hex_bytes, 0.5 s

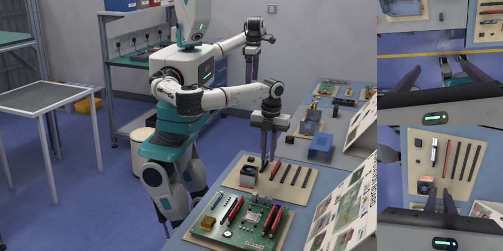R 275 644 1196, 0 100 -1, 90 -1 -45, 20. L 280 497 1651, 0 100 0, -36 0 -93, 128. Base. Camera 756, -1 40 92, 100 2 0

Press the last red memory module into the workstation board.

C5A8799CE800800800D87800800800800800800000800800800
